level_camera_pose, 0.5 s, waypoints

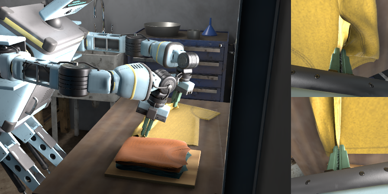R 4 547 1197, -30 95 5, 94 30 -16, 2. L 134 543 1495, -24 97 8, -74 -24 63, 2. Base. Camera 575, 0 32 95, 100 -1 0
R501637549470595505594530484002 L533636624476597508426476563002 B500500500

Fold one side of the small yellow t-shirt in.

R498633549476597504596524484000 L528627624482598504419483556001
